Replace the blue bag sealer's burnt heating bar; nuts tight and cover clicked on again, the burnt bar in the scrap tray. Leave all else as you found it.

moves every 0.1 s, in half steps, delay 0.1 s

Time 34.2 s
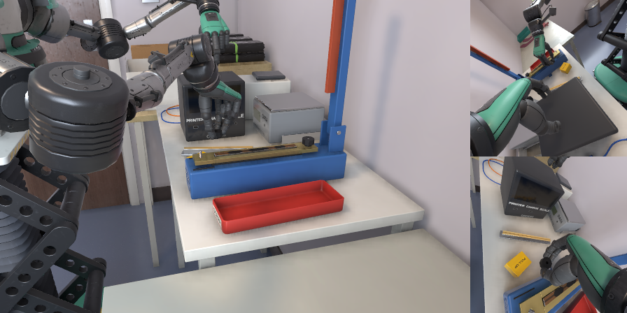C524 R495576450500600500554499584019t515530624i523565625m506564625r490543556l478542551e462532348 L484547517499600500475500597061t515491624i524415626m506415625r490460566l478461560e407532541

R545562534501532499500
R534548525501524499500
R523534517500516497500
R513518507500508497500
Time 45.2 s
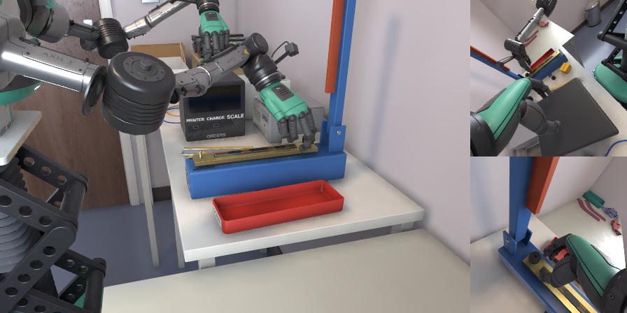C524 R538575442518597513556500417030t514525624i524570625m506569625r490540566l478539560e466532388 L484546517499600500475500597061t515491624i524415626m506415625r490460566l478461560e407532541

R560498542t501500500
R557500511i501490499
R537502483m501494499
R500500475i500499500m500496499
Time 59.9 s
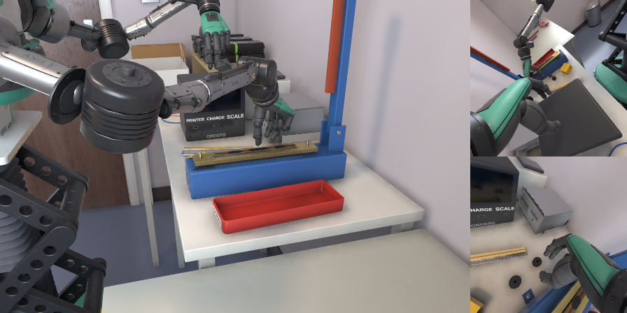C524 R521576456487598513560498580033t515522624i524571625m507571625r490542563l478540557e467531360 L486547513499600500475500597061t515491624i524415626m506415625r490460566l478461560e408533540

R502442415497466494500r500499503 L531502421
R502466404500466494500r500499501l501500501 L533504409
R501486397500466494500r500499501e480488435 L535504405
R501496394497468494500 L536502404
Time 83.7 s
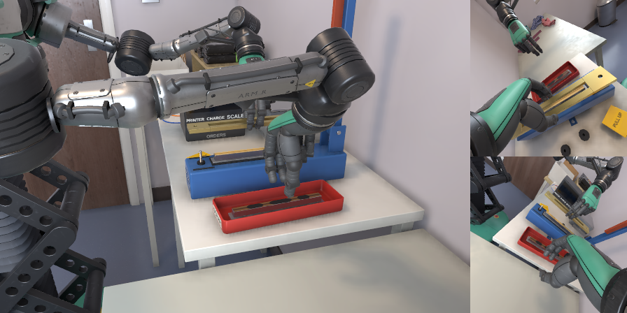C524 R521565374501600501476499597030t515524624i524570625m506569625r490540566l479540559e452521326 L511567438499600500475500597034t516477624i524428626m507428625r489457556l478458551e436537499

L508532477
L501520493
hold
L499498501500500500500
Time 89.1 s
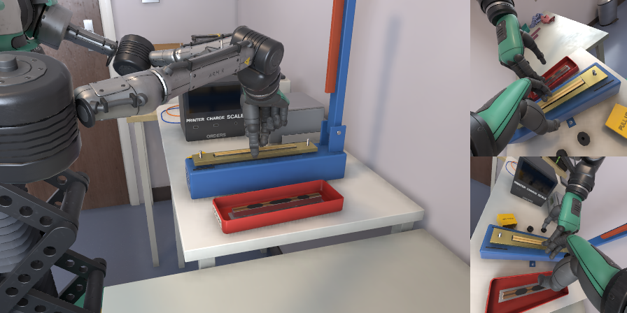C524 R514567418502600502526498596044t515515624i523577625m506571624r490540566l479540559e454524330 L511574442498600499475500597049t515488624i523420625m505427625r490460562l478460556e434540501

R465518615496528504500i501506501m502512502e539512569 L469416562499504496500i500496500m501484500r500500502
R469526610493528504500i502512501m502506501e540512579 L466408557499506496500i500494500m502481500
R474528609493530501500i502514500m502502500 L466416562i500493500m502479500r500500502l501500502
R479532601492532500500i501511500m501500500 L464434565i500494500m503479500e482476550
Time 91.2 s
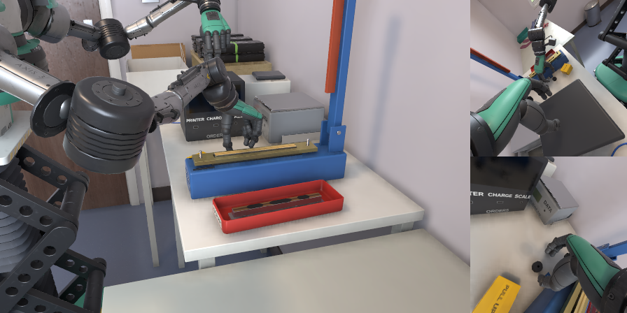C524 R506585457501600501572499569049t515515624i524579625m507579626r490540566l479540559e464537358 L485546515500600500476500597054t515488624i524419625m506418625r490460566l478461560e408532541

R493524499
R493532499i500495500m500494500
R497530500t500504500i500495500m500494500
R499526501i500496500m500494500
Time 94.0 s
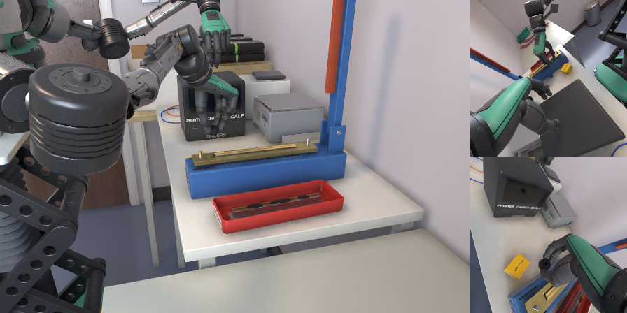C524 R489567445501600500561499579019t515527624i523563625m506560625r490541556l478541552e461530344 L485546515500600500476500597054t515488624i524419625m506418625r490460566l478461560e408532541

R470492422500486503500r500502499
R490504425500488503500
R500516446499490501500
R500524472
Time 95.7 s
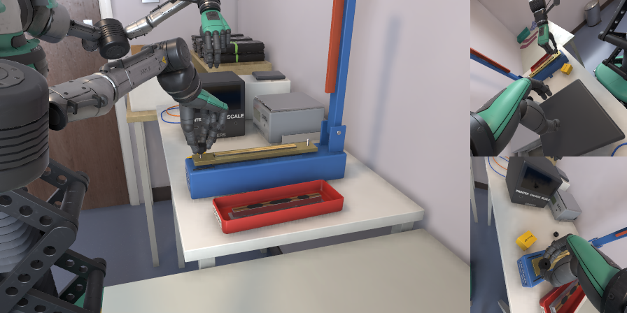C524 R485572427500600500552500585019t515527624i523563625m506560625r490543556l478542551e449524325 L485546515500600500476500597054t515488624i524419625m506418625r490460566l478461560e408532541

R500508500
R500506500
hold
hold
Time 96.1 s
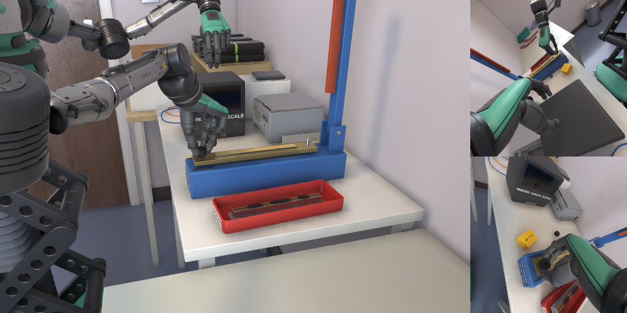C524 R485574428500600500552500585019t515527624i523563625m506560625r490543556l478542551e449525325 L485546515500600500476500597054t515488624i524419625m506418625r490460566l478461560e408532541

R500502500t500508498i500496499m500495498
R499504499t500503500i500499500m500498500
R496504496503498500500t500499500i500501500m500501500
Rt500499500i500502500m500502500
R510502501t500498500i500502500m500502500
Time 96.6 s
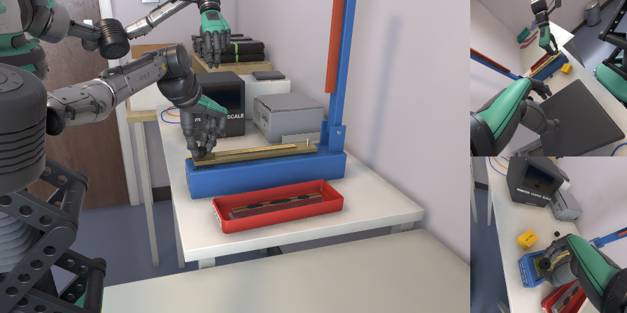C524 R485574427501600501552499586021t515527624i524565625m506561626r490543556l478542551e449525325 L485546515500600500476500597054t515488624i524419625m506418625r490460566l478461560e408532541

R518500510t500497500i500502500m500502500
R485496524t500496500i500503500m500503500
R442496533501500499500i500502500
R439498513t501501499
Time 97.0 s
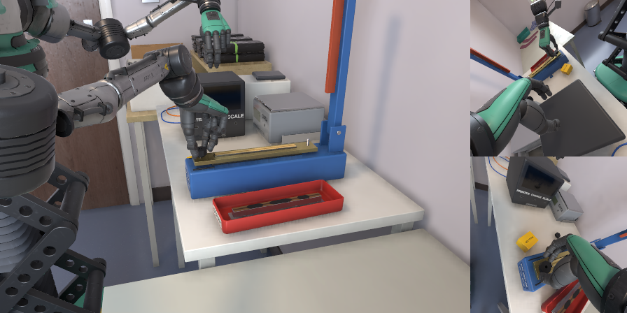C524 R483574430500600501552499586031t514520625i524567625m506564626r490543556l478542551e450526326 L485546515500600500476500597054t515488624i524419625m506418625r490460566l478461560e408532541

R470500485t501502500m500504500r500498502l500499502
R521500459t500503500i500501500m500505500r500499504
R559500449r500498507l501498506
R575502459r500499506l500499504
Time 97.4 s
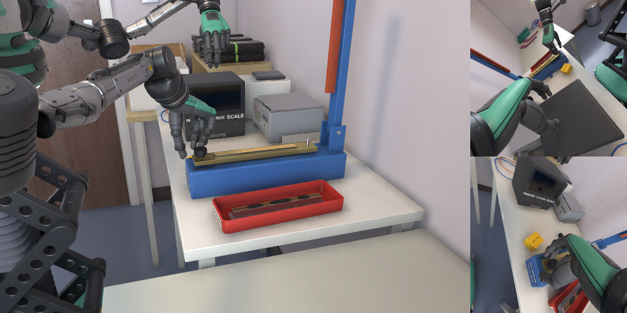C524 R481574427501600502551498586033t515523624i524568625m507574627r490542558l478541553e447526324 L485546515500600500476500597054t515488624i524419625m506418625r490460566l478461560e408532541

R565504483m499494498r500499505l500500503
R527502518i498494499m500498499r500500502l500500502e523504525
R485498547i500499500r500500502
R448498550
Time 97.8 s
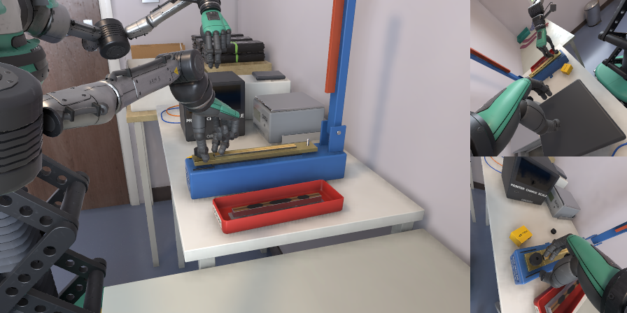C524 R490575426500600501552499586030t515524624i523569625m506569625r490541564l478540557e448524324 L485546514500600500476500597054t515488624i524419625m506418625r490460566l478461560e408532541

R428498536l501500501
R434498507t507505500r500500501
R465500476t505506499l500499501
R512500453t501502500l500499501
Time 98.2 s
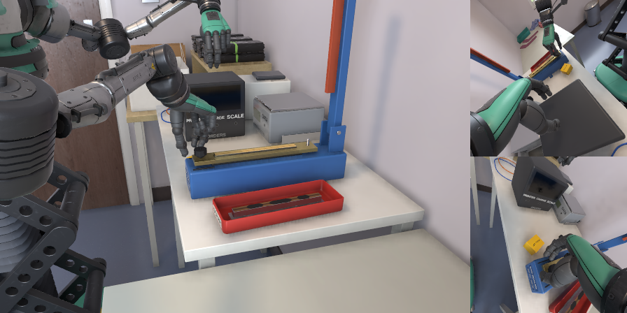C524 R478574430501600501552498586029t515524624i524569625m506569625r490541566l479540559e448526324 L485546515500600500476500597054t515488624i524419625m506418625r490460566l478461560e408532541

R551500446
R571502463t500499500
R566506487m498490498
R534504522i497492499
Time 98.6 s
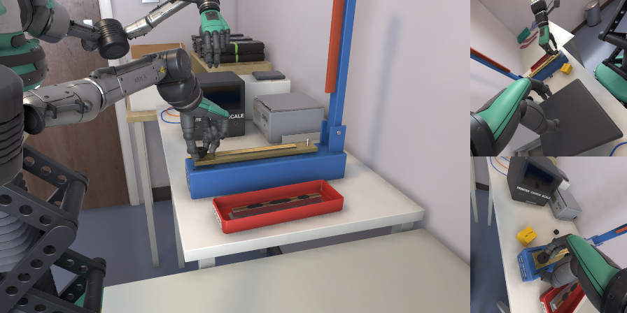C524 R487575423501600501551499586032t515525624i525574626m506570625r490541566l478539559e446523322 L485546515500600500476500597054t515488624i524419625m506418625r490460566l478461560e408532541

R495500551i499497499m500499500
R455498551i499500500m500501500e523512528
R432498531i500501500
R434498502t508505500m500501500
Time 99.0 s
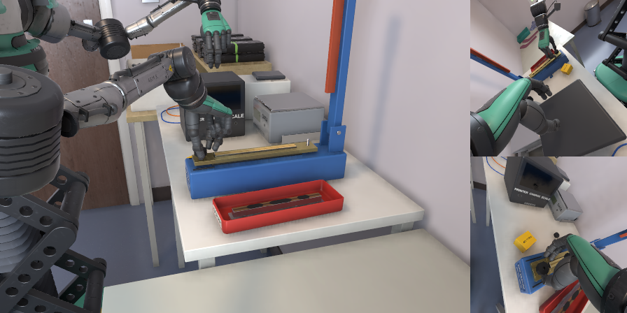C524 R485575430501600501552499586037t507517624i523569625m506569625r490541566l478539559e451526327 L486546514500600500476500597054t515488624i524419625m506418625r490460566l478461560e408532541

R460498469t506508500
R507500448t501502500
R545500446
R571502466m499494499
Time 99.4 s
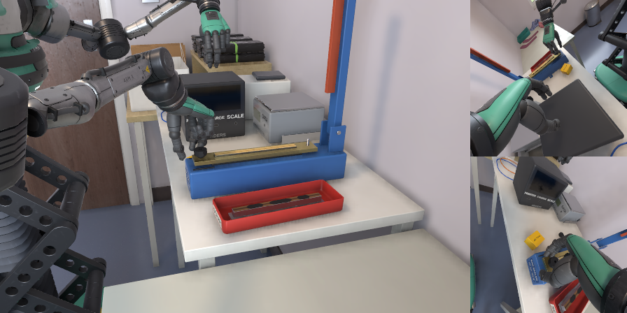C524 R481574425501600502551498586037t516525624i524572626m508581627r490541566l478539559e445523321 L485546515500600500476500597054t515488624i524419625m506418625r490460566l478461560e408532541

R571504491m498486497
R538502524i498490499
R497498551i500496500m500499500
R455498551i500499500
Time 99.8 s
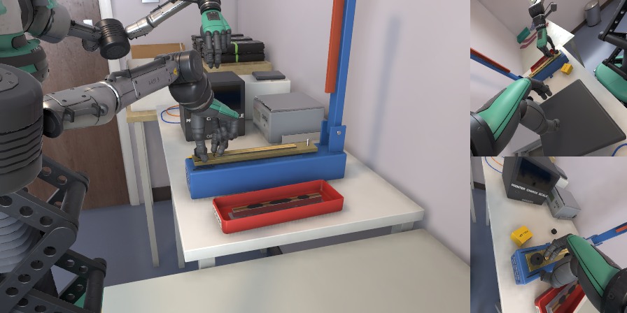C524 R490575426500600501552499586029t515524624i523569625m506568624r490541566l478539559e448525324 L486546514500600500476500597054t515488624i524419625m506418625r490460566l478461560e408533541

R431498533i500501500m501502501
R431498502e489494486
R460498469t507508500m500501500
R508500449t501502500
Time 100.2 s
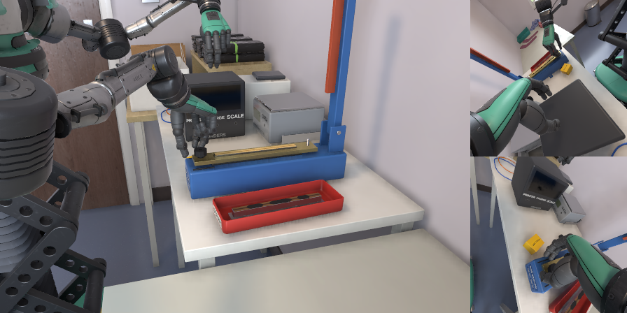C524 R478575430501600501552499586031t515523624i524569625m507569625r490541566l478539559e450527326 L485546515500600500476500597054t515488624i524419625m506418625r490460566l478461560e408532541

R546502447
R572502464m499495499
R572504490m498486498
R538502524i498491499m499494499
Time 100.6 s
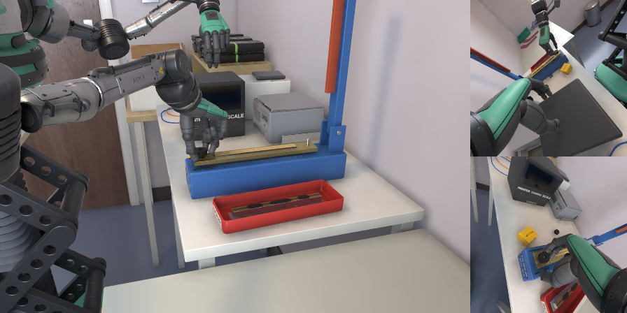C524 R487575423501600501551498586033t515525624i525574626m507571626r490541566l478539559e446523321 L485546515500600500476500597054t515488624i524419625m506418625r490460566l478461560e408532541

R495498551m500499500
R454498553i500499500
R431498533i500501500
R432498500t508505500i500501500m500501500
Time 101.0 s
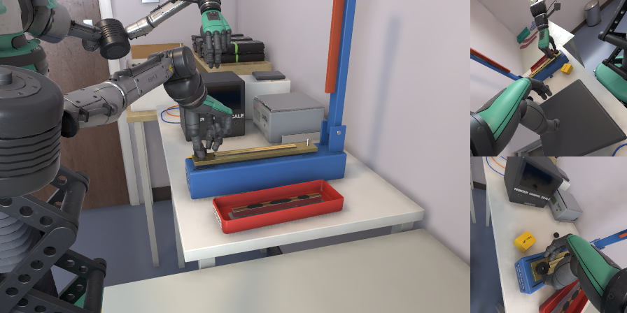C524 R485575430501600501552499586036t507517624i524568625m506569625r490541566l478539559e451526327 L486546514500600500476500597054t515488624i524419625m506418625r490460566l478461560e408532540

R462498468t508508500
R508500449t502502500
R545502449
R571502466t499499500e499482493
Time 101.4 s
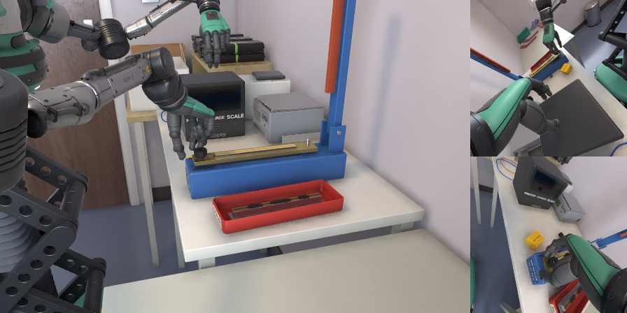C524 R480574426501600502551498586034t516525625i524569625m508579627r490541566l478539559e446525322 L485546515500600500476500597054t515488624i524419625m506418625r490460566l478461560e408532541

R571504491t499499500m498487497
R538504524i497491499
R495500551m500499500
R455496551i500499500
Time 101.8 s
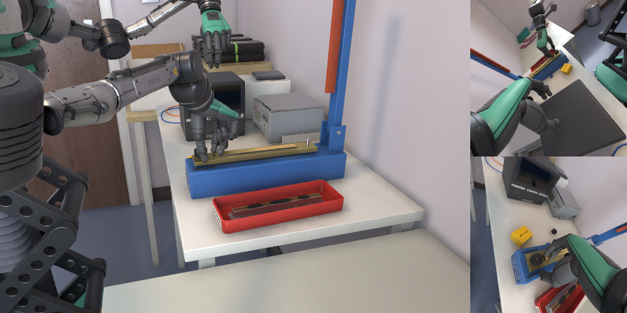C524 R490575426500600501552499586029t515524625i523569625m506568625r490541566l478539559e449524324 L486546514500600500476500597054t515488624i524419625m506418625r490460566l478461560e408532541

R431496533i500501500
R434498502t508505500
R462498468t506508499i500501500
R507500448t501502500
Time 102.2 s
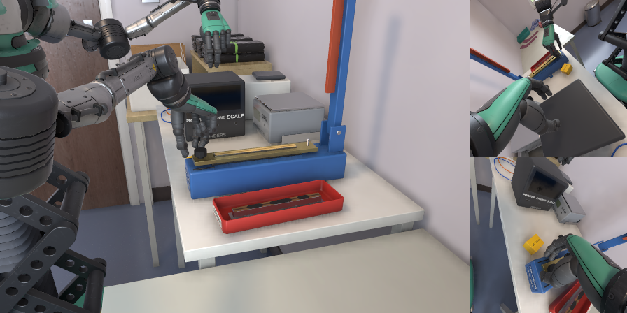C524 R478575429501600501552499586030t515524624i523569625m506569625r490541566l478539559e448525324 L485546515500600500476500597054t515488624i524419625m506418625r490460566l478461560e408532541

R546500447
R572502464
R572504490m498486497
R537504525i498491499m499494498
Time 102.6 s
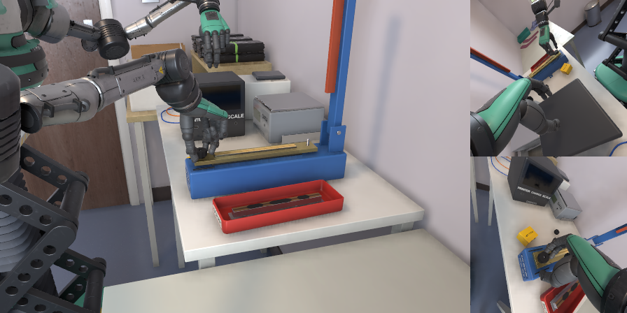C524 R489575423500600501551499586031t515524625i524572626m506569625r490541566l478539559e447523322 L485546515500600500476500597054t515488624i524419625m506418625r490460566l478461560e408532541

R495500551m500499500e533516541
R455498551i500499500e523510528
R432496534m500502501
R434498502m500501500
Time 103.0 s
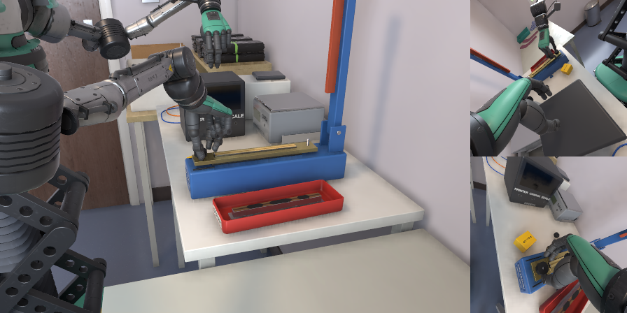C524 R483575431501600501552499586035t510518625i524569625m506568625r490541566l478539559e451526327 L486546514500600500476500597054t515488624i524419625m506418625r490460566l478461560e408533540

R460498472t507508499
R508500469t502502499
R544500484t500501500
R541500493t499499500
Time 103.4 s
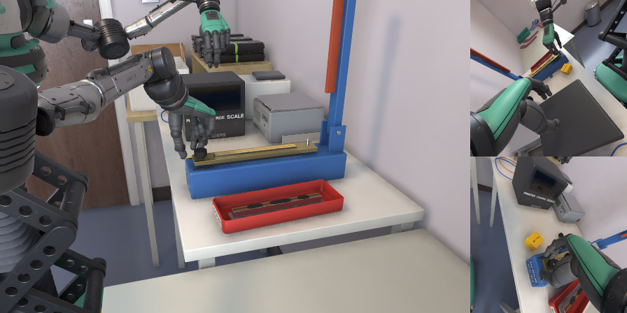C524 R482575427501600501551498586030t516525624i524569625m507572626r490541566l478539559e448524324 L485546515500600500476500597054t515488624i524419625m506418625r490460566l478461560e408532541

hold
hold
hold
R501482501t500497500i500503500m500503500
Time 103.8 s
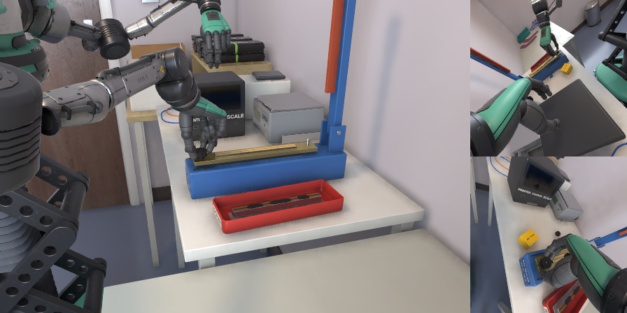C524 R484575427501600501552499586030t515524624i524569625m506569625r490541566l478539559e448524324 L485546515500600500476500597054t515488624i524419625m506418625r490460566l478461560e408532541

R507464507t500491500i500509500m500509500
R518458518501504501500t500491500i500509500m500509500
R531462534501506504500i500507500
R548470551503510506500
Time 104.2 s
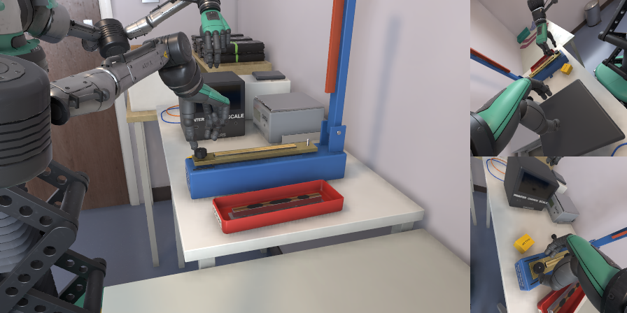C524 R487568429500600502553498585046t515516624i524577625m506578625r490541566l478539559e450523325 L485546515500600500476500597054t515488624i524419625m506418625r490460566l478461560e408532541

R560484562504512507500
R565496568507512507500e543510570
R567508569507512507500e537510573
R564524566506512506500e530516572
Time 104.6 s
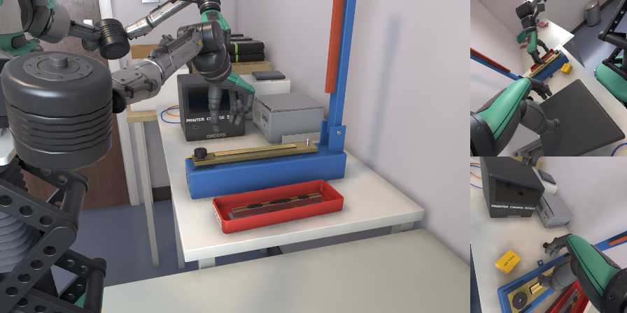C524 R500565443494600506560499580049t515515624i524579625m506579625r490541566l478539559e460526338 L485546515500600500476500597054t515488624i524419625m506418625r490460566l478461560e408532541

R560542562506512506500
R555556558507512507500
R551562553507512507500
R547560546506512506500
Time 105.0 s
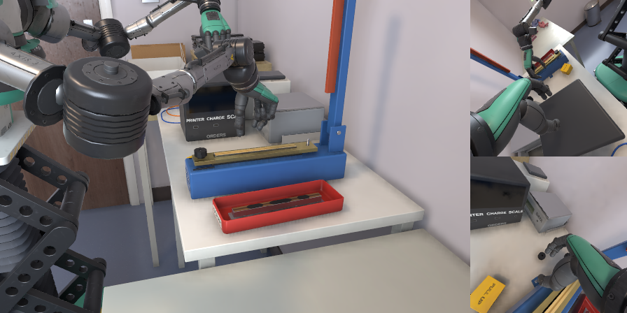C524 R513574456489599511567499575049t515515624i524579625m506579625r490541566l478539559e465530354 L485546515500600500476500597054t515488624i524419625m506418625r490460566l478461560e408532541

R540552539506510503500
R530542530504508501500
R521530521501506501500
R513516510
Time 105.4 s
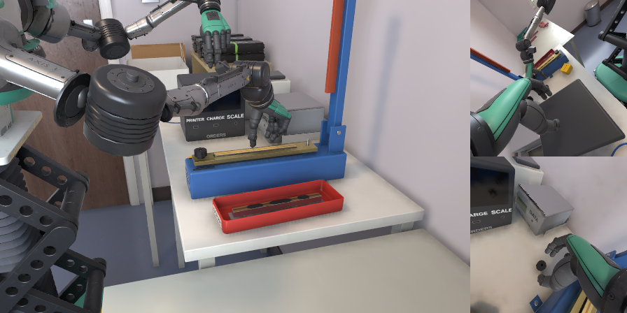C524 R520584464486598515571500570049t515515624i524579625m506579625r490541566l478539559e466534366 L485546515500600500476500597054t515488624i524419625m506418625r490460566l478461560e408532541

R503506503501502499500
hold
hold
R500510500t500503500i500497500m500497500
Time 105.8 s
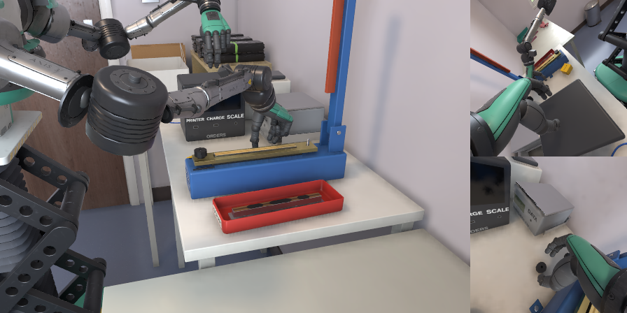C524 R521586465486598516572499569049t515515624i524579625m506579625r490541566l478539559e466535368 L485546515500600500476500597054t515488624i524419625m506418625r490460566l478461560e408532541

R500522500t500506500i500495500m500495500
R499530499i500495500m500495500
R497530500t500504500i500495500m500495500
R497526500t500504500i500495500m500495500
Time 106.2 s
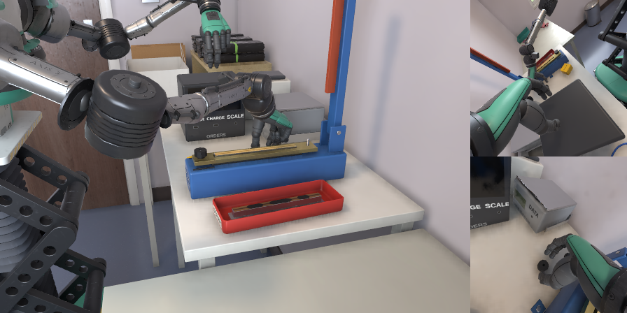C524 R521591465486598515572499569039t515520624i524574625m506574625r490541566l478539559e465537369 L485546515500600500476500597054t515488624i524419625m506418625r490460566l478461560e408532541

R499520499i500495500m500495500
R499512499t500504500i500495500m500495500
R500504500t500504500i500495500m500495500
Rt500504500i500495500m500495500
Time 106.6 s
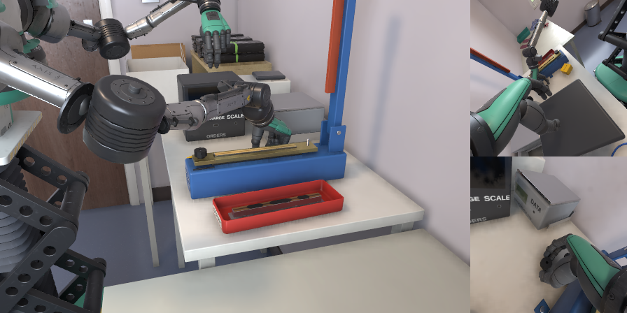C524 R521594465486598515572499569027t515524624i524567625m506567625r490541566l478539559e465539370 L485546515500600500476500597054t515488624i524419625m506418625r490460566l478461560e408532541

Rt500504500i500495500m500495500
Rt500504500i500495500m500495500
Rt499500500i500495500m500499500
Rt500504499i500499499m500498499
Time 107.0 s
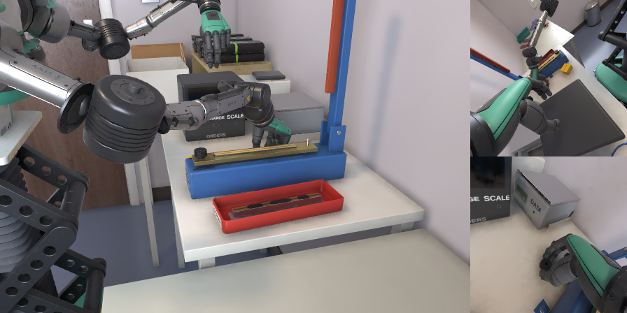C524 R521594465486598516572499569022t515526625i524563626m506563626r490541566l478539559e465539370 L485546515500600500476500597054t515488624i524419625m506418625r490460566l478461560e408532541

Rt500510498i499498499m500497498r500500498l500500498
Rt501510498r500500497l501500497
Rt501510498i499496499m500496499
Rr500500497l501501497
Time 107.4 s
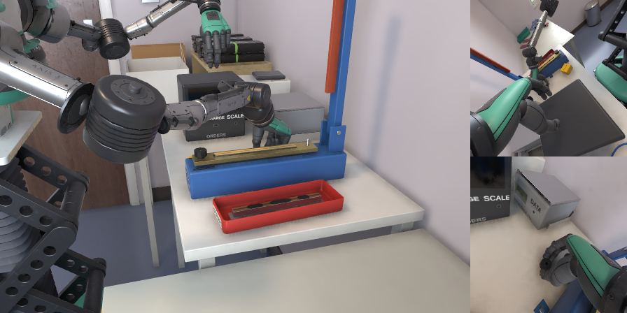C524 R521594465486598515572499569021t515527624i523563626m506564625r490540564l479539557e465539370 L485546515500600500476500597054t515488624i524419625m506418625r490460566l478461560e408532541

Rt501508498m500495498r500500497
R500496500500502500500l500500498
R501480499500506500500r500500497l500500498e506486494
R503462494500512500500
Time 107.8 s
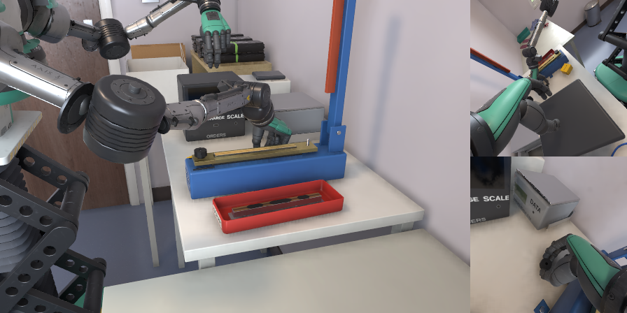C524 R521594465487598516573499568021t516527624i523563625m507563625r490540561l479540555e465539370 L485546515500600500476500597054t515488624i524419625m506418625r490460566l478461560e408532541

R506452489500528500500
R510454482499544501500r500501498l500501498
R515454479499558501500
R517452477499564499500t501510497i500495498m499495498
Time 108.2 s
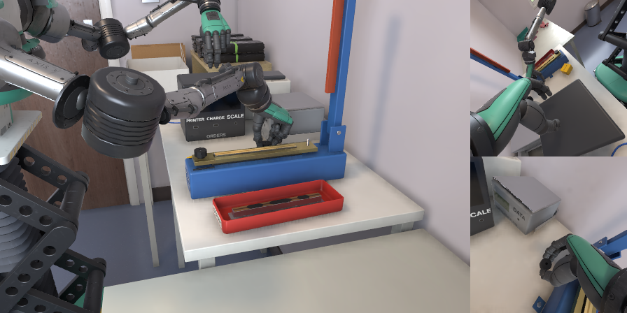C524 R524583461491598519590500543021t516527624i523563625m507563625r490541558l478541552e466535366 L485546515500600500476500597054t515488624i524419625m506418625r490460566l478461560e408532541

R517450474499568499500t501512497m499494498r499501499l500501499
R517450474500570500500i499494499r499501499
R517450477500568500500e510482527
R517454477499568501500r500501499e512480537
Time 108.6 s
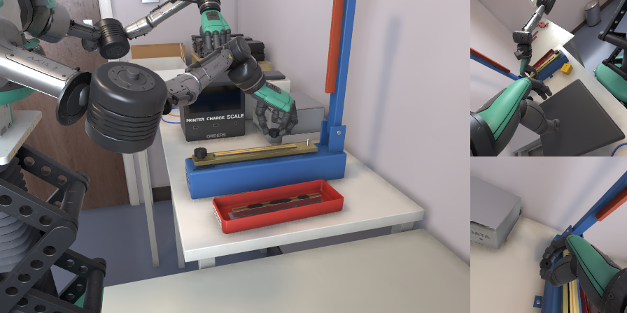C524 R528572456502598521600499494020t516528624i524563626m506563625r490542557l478542551e467533369 L485546515500600500476500597054t515488624i524419625m506418625r490460566l478461560e408532541

R522468469497570500500i499494498e507486541
R527482462497570500500e504490541
R529488459499568501500e503490542
R532492459499566501500e500490545
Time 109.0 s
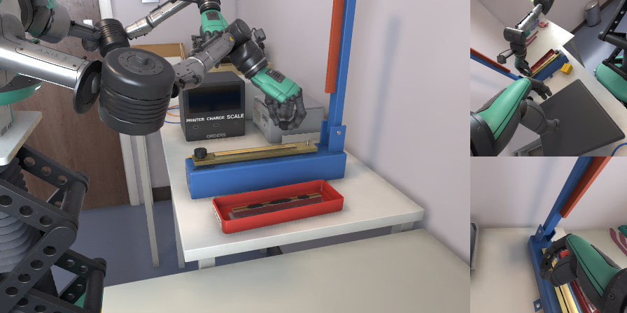C524 R533567449511598518587499451020t516528624i523562625m506563625r490543556l478542551e468531375 L485546515500600500476500597054t515488624i524419625m506418625r490460566l478461560e408532541

R534496463500562500500t500510498i500496499e499486550
R537502472499552499500t500509498m500495499
R535510484497534500500t500508498m500496499
R533514496499518501500t501510498m500495498
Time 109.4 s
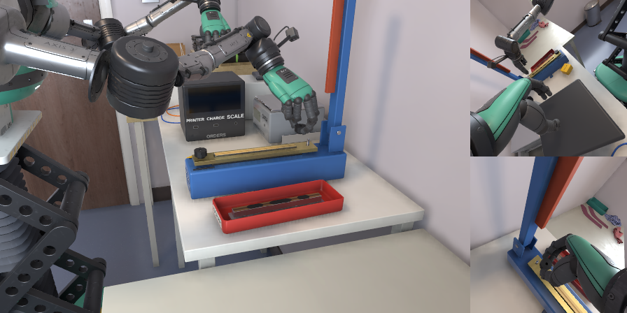C524 R541568441517598512558500418020t515527624i524562625m506563626r490543556l478542551e468527387 L485546515500600500476500597054t515488624i524419625m506418625r490460566l478461560e408532541

R520508500t501511497i499495498
Rt501510498i499496499
Rt501509498m500496498
hold
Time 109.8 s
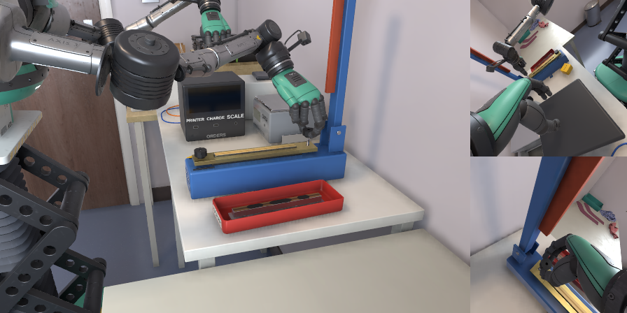C524 R544569441517598511555500417020t515527624i524563625m506563625r490543556l478542551e468526390 L485546515500600500476500597054t515488624i524419625m506418625r490460566l478461560e408532541

hold
R501504504
R503506508
R501506507
